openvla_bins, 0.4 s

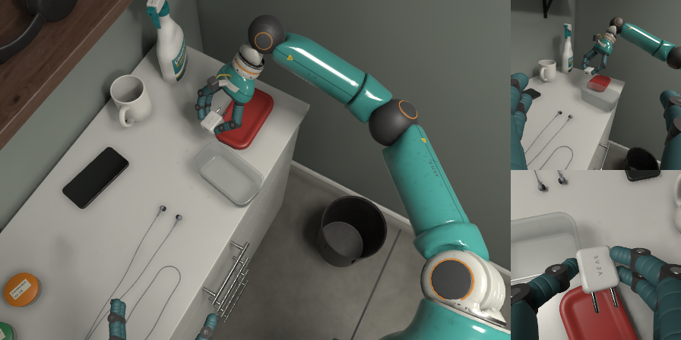R -95 -109 973, -50 63 60, -63 -73 25, 30, tips 0 -24 145, 12 22 145, -12 25 146. L -141 225 675, 14 -88 45, 99 11 -11, 126, tips 0 75 145, 12 -74 147, -12 -74 147. Camera 962, 2 -39 -92

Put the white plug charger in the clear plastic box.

146 188 102 133 131 99 31 128 129 128 128 127 128 128 127 128 128 128 128 128 128 128 255 128 128 128 128 128 128 128 128 128
